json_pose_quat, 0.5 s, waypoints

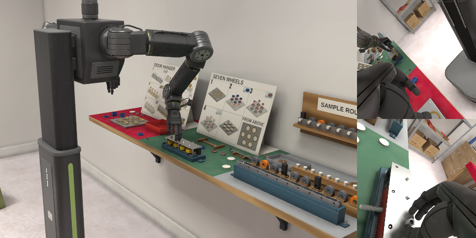R 346 -178 69, 0 1 -100, -50 -87 0, 18, tips 13 24 105, 20 55 105, 5 55 105, -9 34 55, -18 33 50. L 313 358 180, 0 0 -100, 14 99 0, 18, tips 13 -18 104, 13 -61 106, 6 -37 62, -8 -34 55, -18 -33 50. Base. Camera -703 -1614 640, 57 78 -27, 81 -59 1
{"right": {"position": [0.346, -0.178, 0.069], "rotation": [0.003, -0.966, 0.259, 0.001], "gripper": 0.018, "thumb": [0.013, 0.024, 0.105], "index": [0.020, 0.055, 0.105], "middle": [0.005, 0.055, 0.105], "ring": [-0.009, 0.034, 0.055], "little": [-0.018, 0.033, 0.050]}, "left": {"position": [0.313, 0.358, 0.180], "rotation": [0.001, -0.072, -0.997, 0.000], "gripper": 0.018, "thumb": [0.013, -0.018, 0.104], "index": [0.013, -0.061, 0.106], "middle": [0.006, -0.037, 0.062], "ring": [-0.008, -0.034, 0.055], "little": [-0.018, -0.033, 0.050]}, "base": [0.000, 0.000, 0.000]}

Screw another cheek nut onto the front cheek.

{"right": {"position": [0.346, -0.178, 0.068], "rotation": [0.000, -0.979, 0.204, 0.000], "gripper": 0.019, "thumb": [0.013, 0.023, 0.105], "index": [0.019, 0.055, 0.105]}, "left": {"position": [0.313, 0.357, 0.180], "rotation": [0.001, -0.071, -0.997, -0.002], "thumb": [0.013, -0.018, 0.105], "index": [0.012, -0.060, 0.105], "ring": [-0.008, -0.034, 0.054], "little": [-0.017, -0.033, 0.050]}}
